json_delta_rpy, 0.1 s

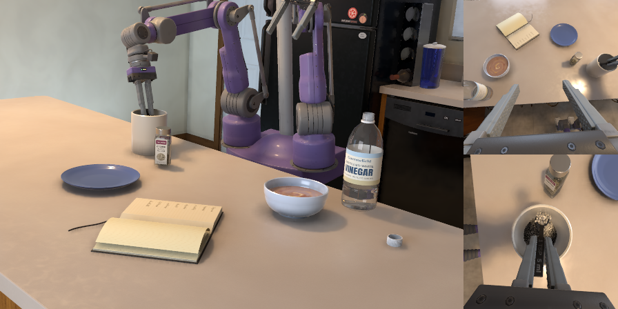R 495 -38 121, 8 38 -92, 98 -22 0, 14. L 332 340 393, 59 -4 -81, 2 -100 6, 80. Camera 1632 1443 517, -69 -67 -27, -71 70 5

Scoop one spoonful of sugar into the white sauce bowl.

{"right": {"position": {"x": -0.9, "y": -2.6, "z": 3.1}, "rotation": {"roll": 3.5, "pitch": -0.9, "yaw": -0.1}, "grip": 0.00}}
